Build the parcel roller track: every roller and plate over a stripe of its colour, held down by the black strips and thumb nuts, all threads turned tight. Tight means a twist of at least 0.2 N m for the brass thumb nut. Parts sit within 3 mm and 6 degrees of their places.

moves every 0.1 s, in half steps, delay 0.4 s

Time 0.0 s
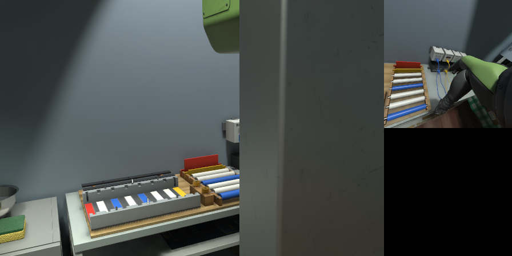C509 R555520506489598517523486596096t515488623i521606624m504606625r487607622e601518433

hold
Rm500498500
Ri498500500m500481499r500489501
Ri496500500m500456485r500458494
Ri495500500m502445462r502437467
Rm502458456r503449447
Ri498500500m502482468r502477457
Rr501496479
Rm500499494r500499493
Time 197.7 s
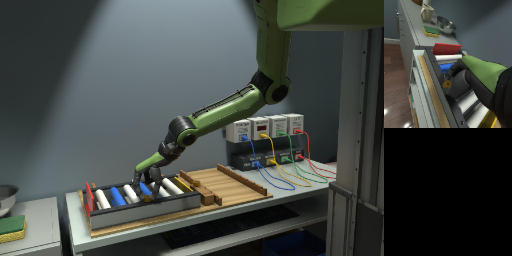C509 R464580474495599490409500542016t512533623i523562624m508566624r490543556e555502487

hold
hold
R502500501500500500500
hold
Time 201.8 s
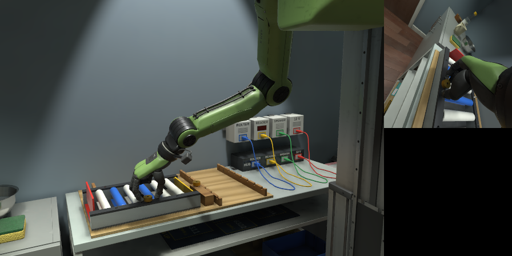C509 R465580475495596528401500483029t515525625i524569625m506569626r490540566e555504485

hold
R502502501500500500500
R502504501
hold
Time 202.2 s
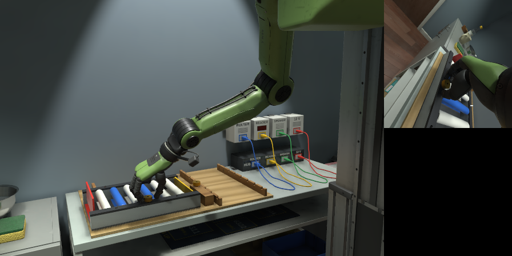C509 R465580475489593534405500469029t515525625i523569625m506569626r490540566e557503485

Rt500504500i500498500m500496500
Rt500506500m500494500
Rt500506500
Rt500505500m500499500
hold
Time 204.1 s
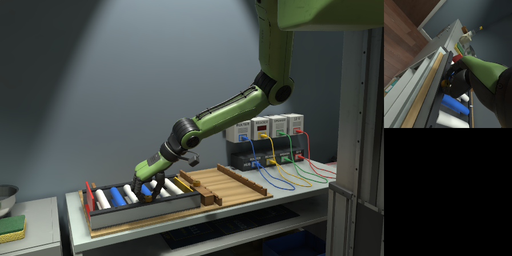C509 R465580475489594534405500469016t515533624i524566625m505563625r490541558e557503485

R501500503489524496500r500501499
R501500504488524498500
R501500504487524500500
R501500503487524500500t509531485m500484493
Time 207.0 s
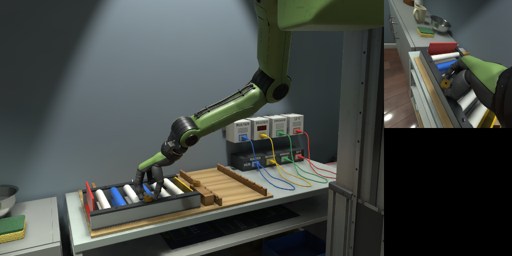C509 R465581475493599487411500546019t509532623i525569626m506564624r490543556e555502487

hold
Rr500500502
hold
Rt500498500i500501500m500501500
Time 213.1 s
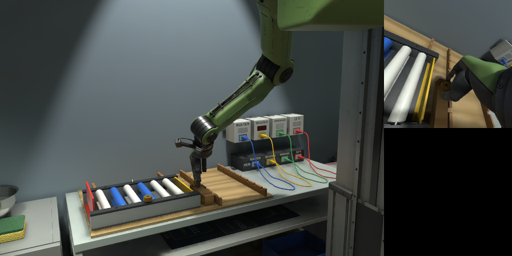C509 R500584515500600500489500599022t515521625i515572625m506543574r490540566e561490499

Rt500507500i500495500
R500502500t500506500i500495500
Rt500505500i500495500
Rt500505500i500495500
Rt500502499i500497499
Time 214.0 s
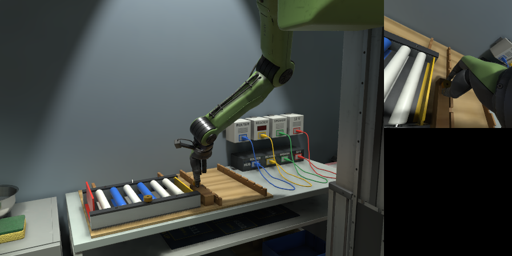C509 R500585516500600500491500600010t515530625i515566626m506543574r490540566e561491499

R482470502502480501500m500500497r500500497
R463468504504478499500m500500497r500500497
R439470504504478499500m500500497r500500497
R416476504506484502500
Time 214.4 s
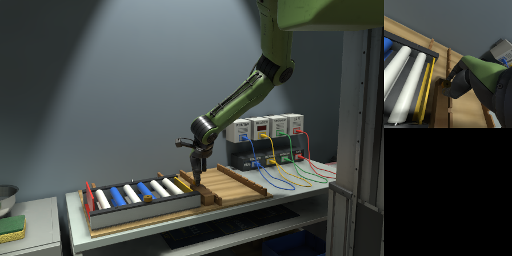C509 R500583516500600500488500599008t515531624i515565625m506544572r490540564e561490500

R402482506506492502500m500500497r500501497
R396488506506498502500
R394490505m500500497
R395492503499504502500r500501499
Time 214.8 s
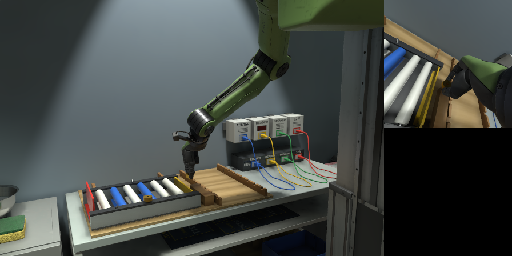C509 R492577516499600502472497596008t515531624i515565625m506544568r490540560e558486504

R397496502497506501500
R406500501496508499500t502511497m500501499r500501499
R420502497494508498500
R444502497494506500500
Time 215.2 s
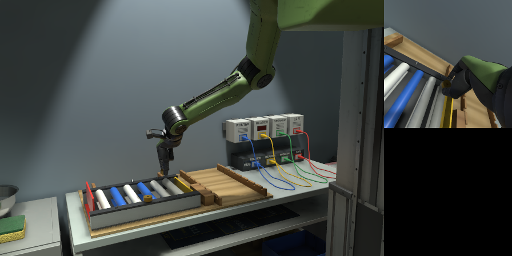C509 R470574518498600506469494595008t515531624i515565625m507544565r490541557e545494498

R469500498
R488500498
R498498499500500500500
hold
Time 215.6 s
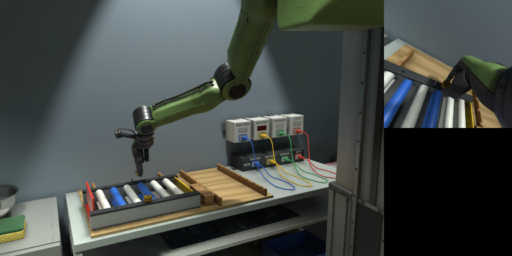C509 R449575517500600502474498597009t515531624i515565625m507544563r490542556e526499488

R500500500
hold
hold
hold
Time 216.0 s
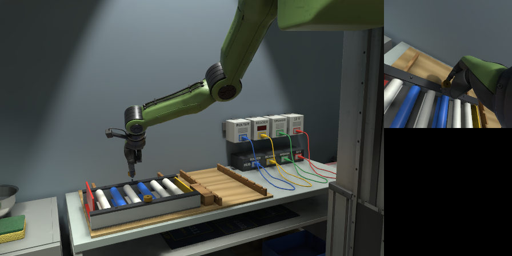C509 R445575517500600500475500597009t515531624i515565625m507545563r490542556e521500485

R500502500500498500500
R501506498500494500500
R501510498500490500500
R501512498500488500500
R503514499500486500500
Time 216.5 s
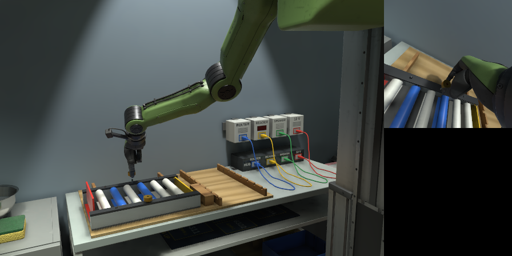C509 R445575517500600500475500597009t515531624i515565625m507545563r490542556e521500485

R500512500500488500500
R500510500500490500500
R498506499500492500500
hold
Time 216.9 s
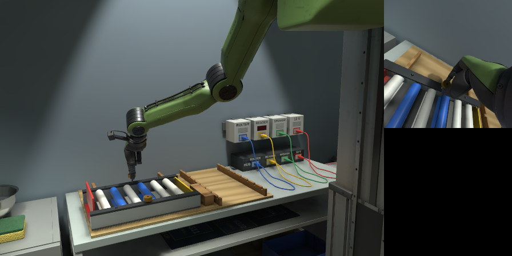C509 R445577517500600500469500595009t515531624i515565625m507545563r490542556e521500485

R500500500
hold
hold
hold
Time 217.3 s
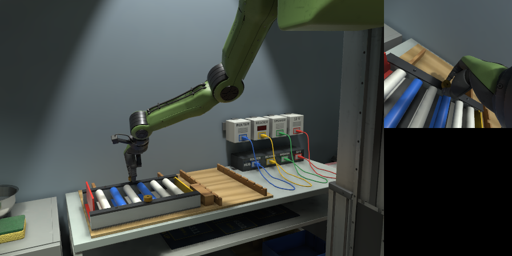C509 R445580517500600500461500592009t516531624i515565625m507545563r490542556e522500485

Rt501504499i501496499m500500501r500500501
Rt500496500i500504500m500500502r500499502
Rt498495500i501505500m500500503r500499503
Rt493497500i506503500m500500503
Rt488502500i512498500r500500502
Rt486506500i514494500m500500502r500500502
Rt490508500i509493500
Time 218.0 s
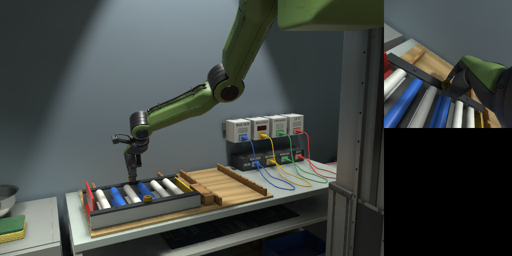C509 R445580517500600500461500592012t516529624i516567625m507545565r490542557e522500485

Rt498509499i502492499m500500502
Rt505510499i496490498r500500501
Rt508510499i494489498
Rt508506500i495493498
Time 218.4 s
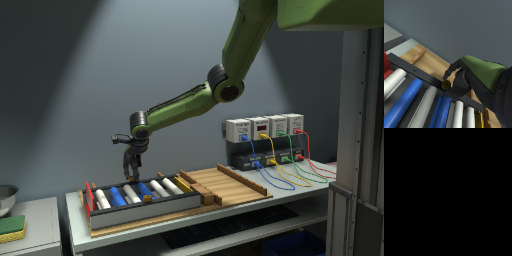C509 R445580517500600500461500592010t502530624i529565626m507545567r490541560e522500485

Rt509505500
Rt509505499i495494497m500500501r500500501
Rt510505498i494494497
Rt511506498i493494497
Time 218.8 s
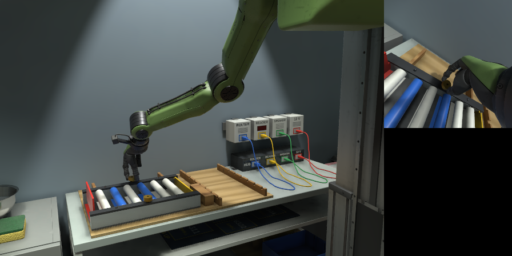C509 R445580517500600500461500592000t502537624i528560626m507545569r490541561e522500485

Rt512507497i494493497
Rt511509497i494492497
Rt511510497
hold
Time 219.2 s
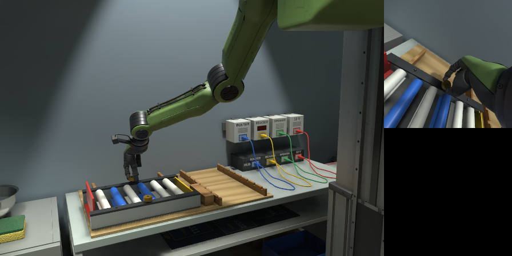C509 R445580517500600500461500592005t505534624i524562625m506545570r490541562e522500485

Rt504500500i498501500
Rt503497499i499504500
Rt502496499i499504500
Rt497498500i503503500
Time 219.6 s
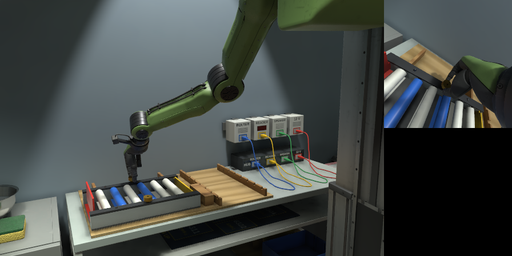C509 R445580517500600500461500592010t514530625i516565625m507545570r490541562e522500485

Rt489501500i509500500
Rt484505500i514495500
Rt486507500i513493500
Rt494508500i506492500
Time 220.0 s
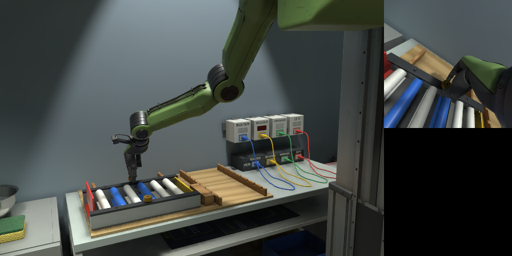C509 R445580517500600500461500592015t517527624i515569625m507545570r490541562e522500485

Rt503510500i499491499
Rt508511499i494489498
Rt509507500
Rt509506499i495493497
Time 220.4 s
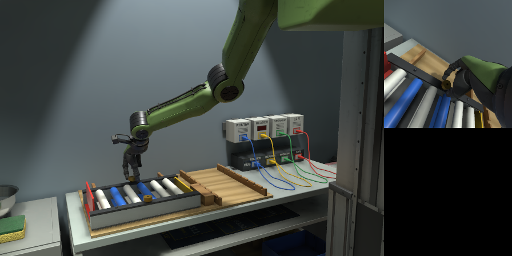C509 R445580517500600500461500592008t500531624i530564625m507545570r490541562e522500485

Rt509506499i495493497
Rt510506498i495493497
Rt511507498i494493497
Rt512507497i494493497
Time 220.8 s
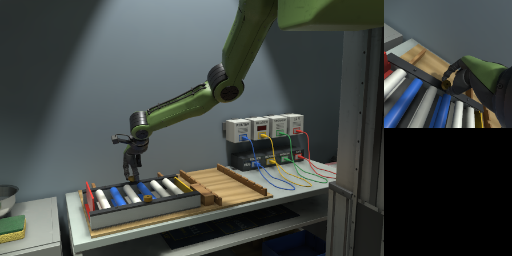C509 R445580517500600500461500592002t502536625i528561626m507545570r490541562e522500485

Rt512508497i493492497
Rt511509497i494491497
Rt509510497
Rt504501500i497500500
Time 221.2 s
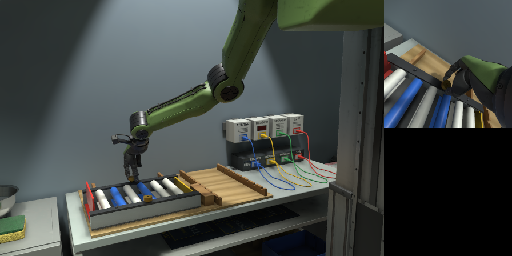C509 R445580517500600500461500592006t506533624i524563626m507545570r490541562e522500485

Rt503498500i499503500
Rt502496500i499504500
Rt499497500i501503500
Rt492499500i507501500
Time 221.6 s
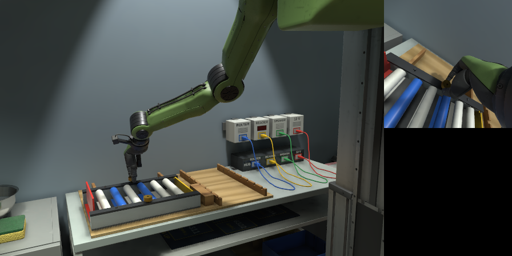C509 R445580517500600500461500592010t516530625i515566626m507545570r490541562e522500485

Rt485503500i513497500
Rt484507500i514493500
Rt490508499i509492499
Rt499510499i501492499
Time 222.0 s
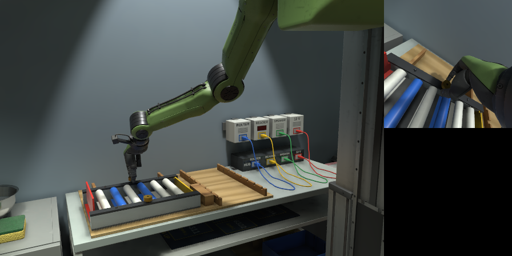C509 R445580517500600500461500592015t516527625i515569626m507545570r490541562e522500485

Rt507511499i496490498
Rt508510499i494490498
Rt509506499i496493498
Rt509505499i495494498
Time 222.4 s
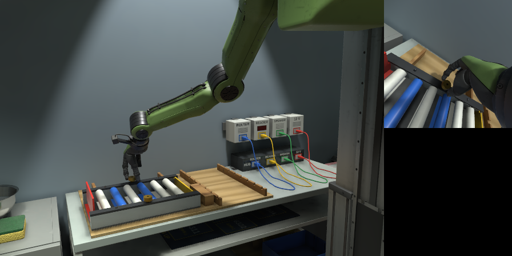C509 R445580517500600500461500592005t500533624i530562625m507545570r490541562e522500485

Rt510505499i495494497
Rt510505498i494494497
Rt511506498i494493497
Rt511507497i493493497
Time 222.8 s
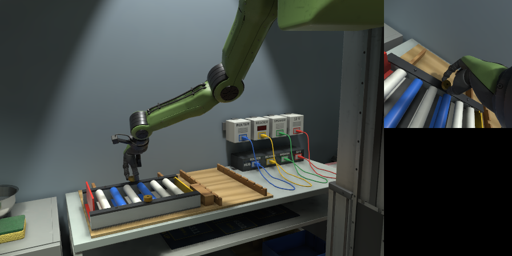C509 R445580517500600500461500592001t503537624i528560626m507545570r490541562e522500485

Rt511509497i494492497
Ri496491497
Rt507511497
Rt503499500i498502500
